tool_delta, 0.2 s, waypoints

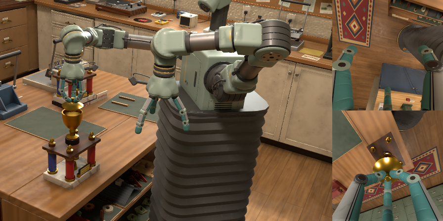R -296 677 1529, 0 100 0, 4 0 -100, 10, tips 0 -12 146, 12 6 146, -11 7 146. L 31 564 1157, 0 100 0, -27 0 96, 142, tips 0 82 147, 71 -41 147, -71 -41 147. Base. Camera 1019, 4 41 91, 100 -9 0

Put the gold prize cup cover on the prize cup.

R498499526500500500490t500513493i482490489m517489489 L500500500500500500500 B500500500
